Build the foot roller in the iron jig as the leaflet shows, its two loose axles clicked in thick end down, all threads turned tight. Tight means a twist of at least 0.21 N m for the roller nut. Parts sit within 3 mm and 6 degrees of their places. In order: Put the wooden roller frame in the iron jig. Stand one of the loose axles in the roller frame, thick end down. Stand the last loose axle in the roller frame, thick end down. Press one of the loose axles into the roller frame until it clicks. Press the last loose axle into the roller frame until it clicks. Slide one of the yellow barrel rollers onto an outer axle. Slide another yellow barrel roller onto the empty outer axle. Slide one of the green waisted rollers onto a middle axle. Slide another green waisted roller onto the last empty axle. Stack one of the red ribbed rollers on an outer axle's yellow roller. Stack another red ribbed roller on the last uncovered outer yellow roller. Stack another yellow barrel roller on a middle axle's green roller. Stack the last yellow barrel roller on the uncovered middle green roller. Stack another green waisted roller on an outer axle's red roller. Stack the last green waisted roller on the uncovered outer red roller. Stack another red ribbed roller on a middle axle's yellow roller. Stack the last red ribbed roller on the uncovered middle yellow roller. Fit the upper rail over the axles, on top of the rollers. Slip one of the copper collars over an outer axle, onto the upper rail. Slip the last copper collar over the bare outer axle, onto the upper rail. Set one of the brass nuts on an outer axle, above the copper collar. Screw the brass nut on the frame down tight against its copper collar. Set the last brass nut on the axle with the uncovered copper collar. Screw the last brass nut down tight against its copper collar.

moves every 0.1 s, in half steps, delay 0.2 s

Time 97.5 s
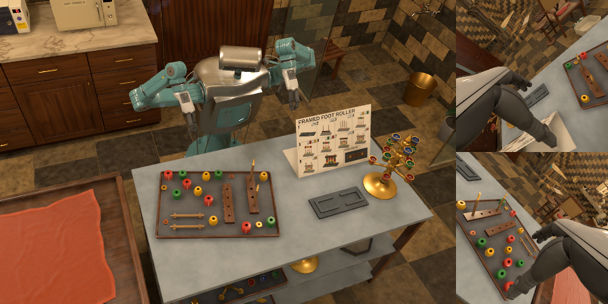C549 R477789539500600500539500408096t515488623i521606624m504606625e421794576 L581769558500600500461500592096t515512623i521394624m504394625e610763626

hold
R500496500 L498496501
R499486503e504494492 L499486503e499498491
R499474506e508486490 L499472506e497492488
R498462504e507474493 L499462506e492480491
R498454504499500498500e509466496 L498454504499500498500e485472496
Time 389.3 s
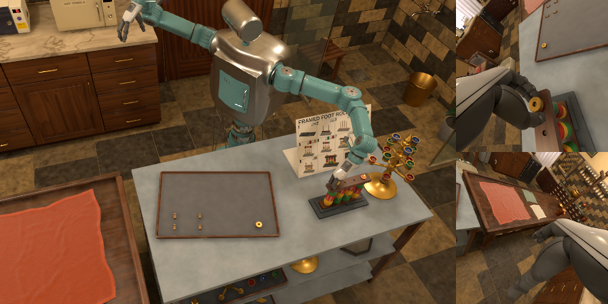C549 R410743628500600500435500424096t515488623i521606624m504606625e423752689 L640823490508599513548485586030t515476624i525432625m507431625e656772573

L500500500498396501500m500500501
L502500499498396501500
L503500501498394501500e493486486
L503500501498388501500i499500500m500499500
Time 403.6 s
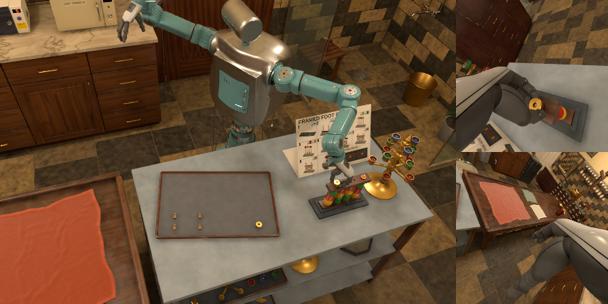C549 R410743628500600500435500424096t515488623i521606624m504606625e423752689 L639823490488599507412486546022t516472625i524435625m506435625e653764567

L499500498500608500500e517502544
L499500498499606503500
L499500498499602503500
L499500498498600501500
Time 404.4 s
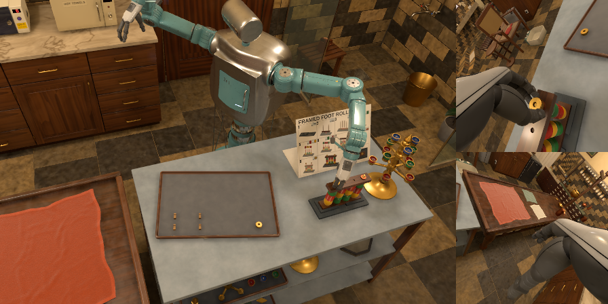C549 R410743628500600500435500424096t515488623i521606624m504606625e423753689 L639823490508599512552486584021t516471625i524435625m506435625e656769574

L498500501500608500500
L498502501500610500500
L498500501500610500500
L499500503501610497500
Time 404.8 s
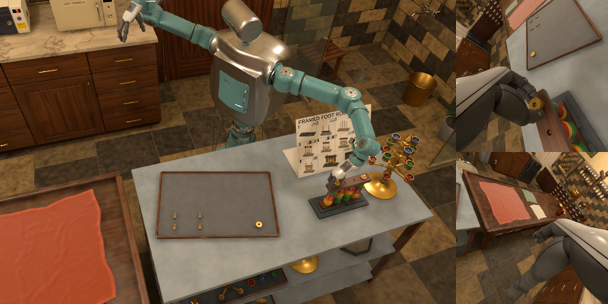C549 R410743628500600500435500424096t515488623i521606624m504606625e423753689 L639823490513599504594486531021t515471625i524435625m506435625e649773560

L499502503501582497500
L498500501502538499500
hold
hold
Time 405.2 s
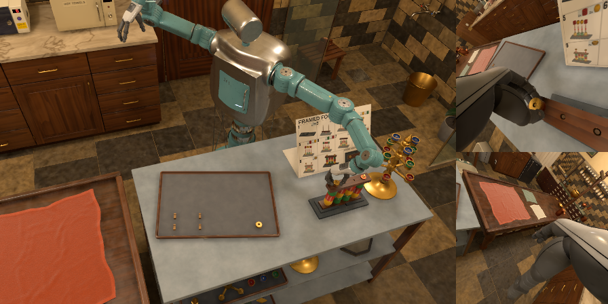C549 R410743628500600500435500424096t515488623i521606624m504606625e423753689 L639824490512599495593487467021t515471625i524435625m506435625e640774548

Lt499490497i500503499m500505498
Lt499495499i500502500m500502499
Lt501500500i500499500m500499500
Lt500501500
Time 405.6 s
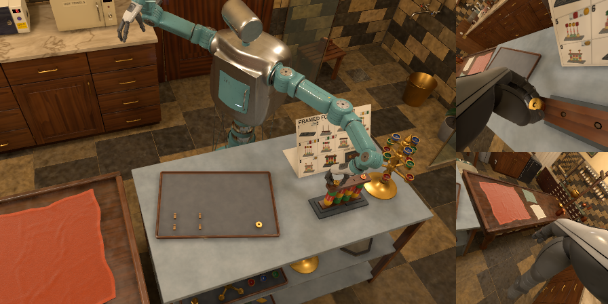C549 R410743628500600500435500424096t515488623i521606624m504606625e423753689 L639823490513599495593486466024t515473625i524434625m506434625e640774548

Lt500501500i500498500m500498500
Lt500502500i500497500m500498500
Lt500503500i500496500m500496500
Li500498500m500497500
Lt500503500i500501500
Lt500501499i500501500
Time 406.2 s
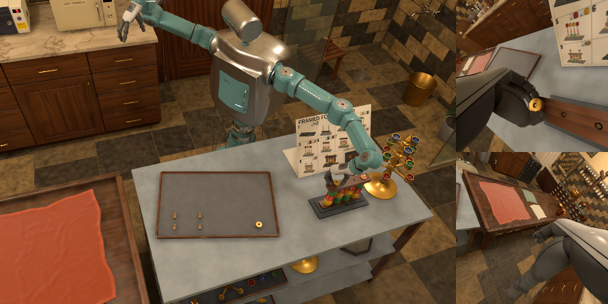C549 R410743628500600500435500424096t515488623i521606624m504606625e423753689 L639823490513599495593486466031t515476625i524431625m506431625e640774548

Lt500500499
hold
Lt500499500i500499500
L500500500500494500500
L500500500500488500500
L502500499499460503500
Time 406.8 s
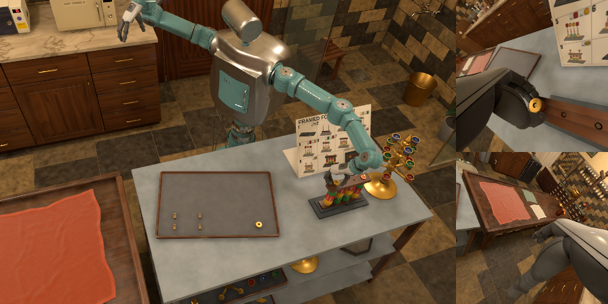C549 R410743628500600500435500424096t515488623i521606624m504606625e423753689 L639823490513599496593486467031t515476624i524431625m506430625e640774548

L503500498500422507500
L504500499499398513500e561502580
L503500501497392514500
L502500499494390513500
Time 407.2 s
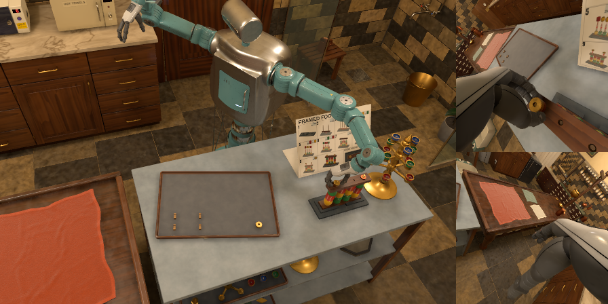C549 R410743628500600500435500424096t515488623i521606624m504606625e423752689 L639823490510599501598490515030t515476624i524431625m506430625e648773558

L503500501492390510500
L501500502491396508500
L501498502493408504500
L500498500497418502500
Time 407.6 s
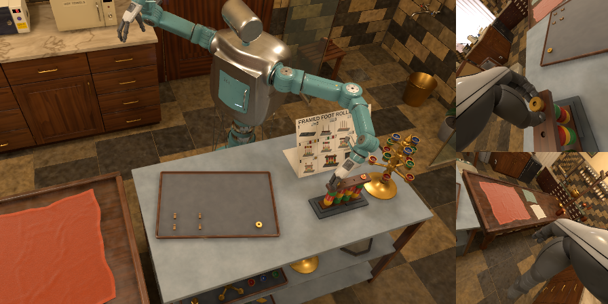C549 R410743628500600500435500424096t515488623i521606624m504606625e423752689 L640824490501600501558498581030t515476624i524431625m506430625e658770578

L497498499498422501500
L497498499498424501500
L498500501499424503500e491472489
L499500498498422501500
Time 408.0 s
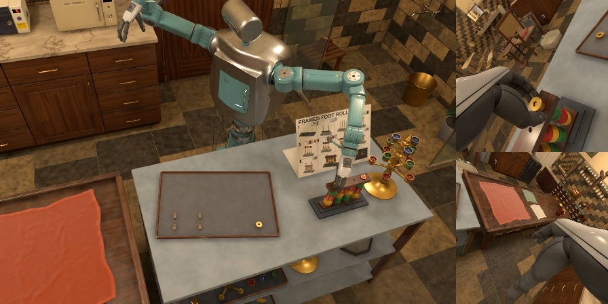C549 R410743628500600500435500424096t515488623i521606624m504606625e423752689 L639823490501600500497500600030t515476624i524431625m506430625e657757582

L501500497498414501500e493508468
L502500499500404500500
L502498499500394500500
L500500500499390498500
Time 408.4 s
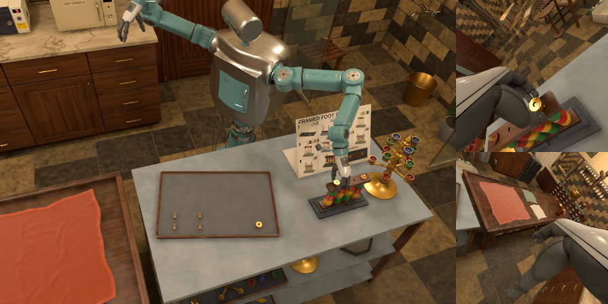C549 R410743628500600500435500424096t515488623i521606624m504606625e423752689 L639823490500600500436499577030t515476624i524431625m506430625e655758576

L500502500499388498500
L500502500500388500500
L498502501501400502500
L498502501503430501500
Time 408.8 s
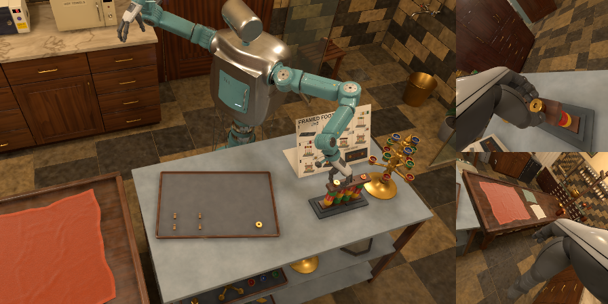C549 R410743628500600500435500424096t515488623i521606624m504606625e423752689 L640823490500600499401500516031t515476624i524431625m506430625e648765559

L498500501502458499500
L499500503500470500500
L500500500500472500500
L502500499500472500500
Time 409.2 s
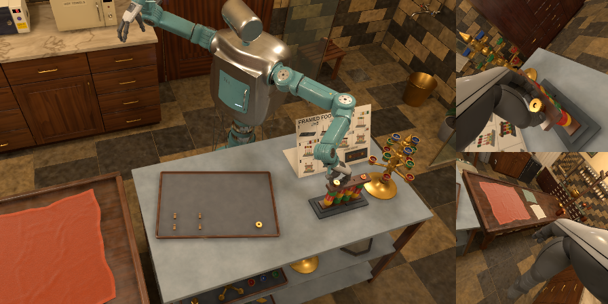C549 R410743628500600500435500424096t515488623i521606624m504606625e423752689 L639823490500600500403500477031t515476624i524431625m506430625e643771551

L499502498500480500500
hold
hold
Lt500499500i500499500m500501500
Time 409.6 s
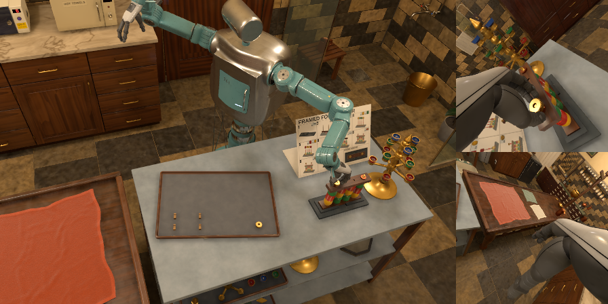C549 R410743628500600500435500424096t515488623i521606624m504606625e423752689 L639824490500600500407500463031t515476624i524431625m506430625e640773549

Lt500495500i500504501m500505500
Li500504500
Lt500495500i500505500m500505500
Lt500500499i500506500m500505500
Lt500501500m500501500
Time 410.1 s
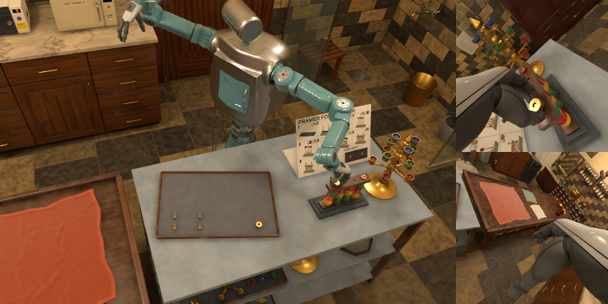C549 R410743628500600500435500424096t515488623i521606624m504606625e423752689 L639824490500600500407500463024t515473625i524434625m506434626e640773549

Lt500498499i499500500m500501499
Lt501492499i499500499m500502499
Lt501490498m500503499
Lt501493499i500501499
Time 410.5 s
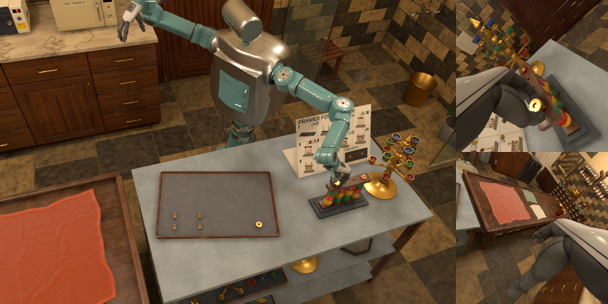C549 R410743628500600500435500424096t515488623i521606624m504606625e423752689 L639824490500600500407500463024t515474625i524436626m506436626e640773549

L500498500i500502499
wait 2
L501498502500502500500
L501498502500506500500
L500498500500536500500
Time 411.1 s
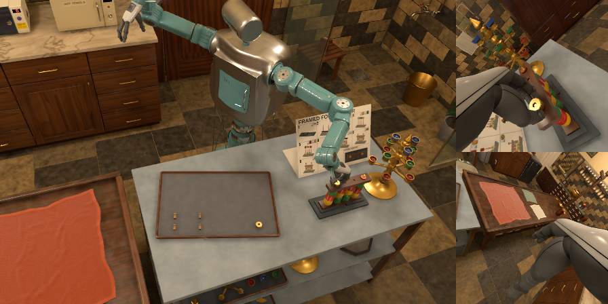C549 R410743628500600500435500424096t515488623i521606624m504606625e423752689 L639823490500600500407500463022t515473625i524436625m506435626e641773549

L500498500500578500500t500493499i500502500
L501498502499604498500t499493498e546438568
L501500502500612500500i500503499m500504498
L500500500500614500500
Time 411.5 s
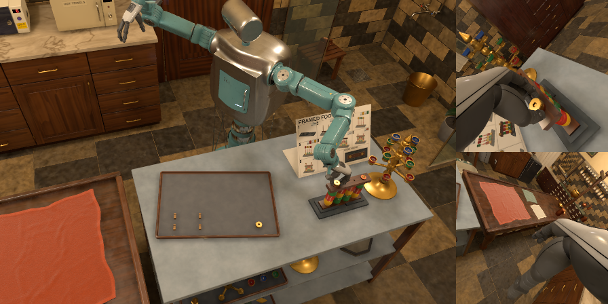C549 R410743628500600500435500424096t515488623i521606624m504606625e423752689 L639823490500600500400500501022t516473625i524435625m506436626e647765558

L500500500500614500500
L500498500500610500500
L501500502501604502500
L500500500501594502500
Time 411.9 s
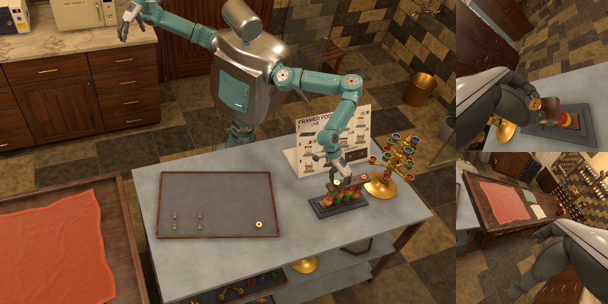C549 R410743628500600500435500424096t515488623i521606624m504606625e423752690 L639824490501600500434501575022t516472624i524436625m506436625e654754574

L502498499498580501500
L503498498498570501500
L502498499500566500500
L502498499499566498500
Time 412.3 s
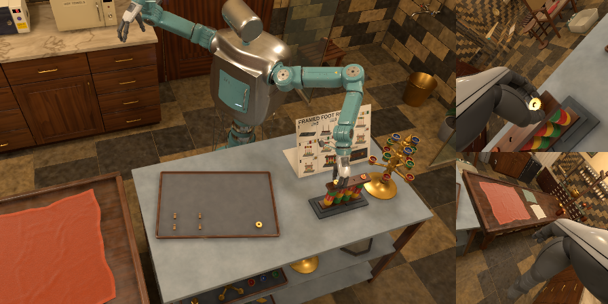C549 R410743628500600500435500424096t515488623i521606624m504606625e423752690 L639824490500600500493500600022t516472624i524436625m506436625e655752581

L502500499500568500500
L500500500500576500500
L500500500500588500500t497493499m500502500
L497500499499598498500
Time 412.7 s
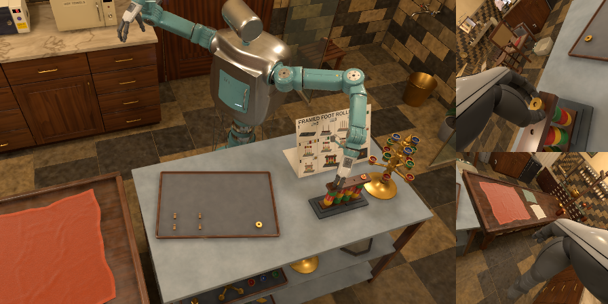C549 R410743628500600500435500424096t515488623i521606624m504606625e423752690 L640824490500600500541500591022t516472624i524435625m506437625e658764580

L497500499499608498500
L497500499501612497500
L498500501501610497500
L500502500501602497500
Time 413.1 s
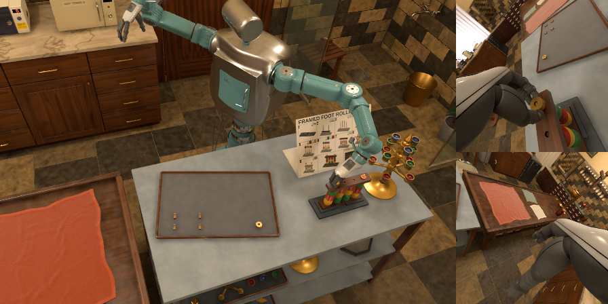C549 R410743628500600500435500424096t515488623i521606624m504606625e423752690 L639823490500600499592501540020t514471624i524434625m506438625e651773563

L501502502502566499500t501497499i499506499m500501499
L503502505t502500499i499505499
Lt502501500
L508502504501500497500
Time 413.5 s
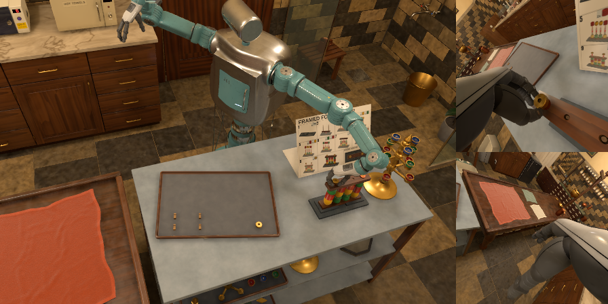C549 R409744628500600500435500424096t515488623i521606624m504606625e423752690 L638823489499600499598501482016t513467623i524434625m506439625e638774547

Lt501500500
Lt500499500i500506499
hold
Li500503500
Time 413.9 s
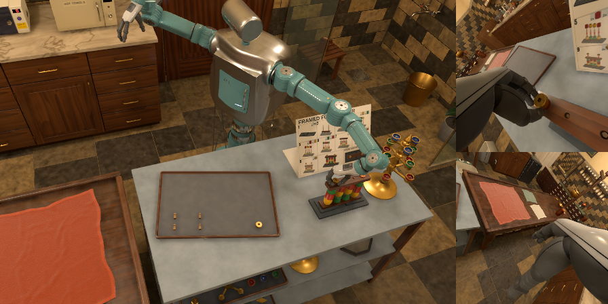C549 R410743628500600500435500424096t515488623i521606624m504606625e423752690 L638823489499600499598501481017t515468623i524433625m506439624e638774547

L507502503501496497500t500501500i499500500
L507502503501492497500i500499500m500499500
L507502503502488499500t500503500i500499499m500498500
L507502503500468500500t500503500i500498499m500497500
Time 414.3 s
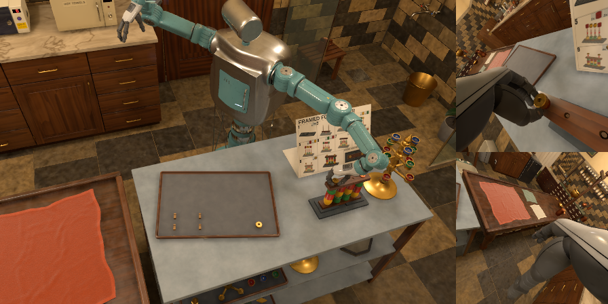C549 R410743628500600500435500424096t515488623i521606624m504606625e423752690 L638823489500600499599500483018t514468623i524431626m506439624e639774548

L503502501500436500500t501503500i500498500m500496500
L502500503500412500500t501503500i500498500
L501498502498404501500i500500501e563488605
L498498501499424503500i500502500
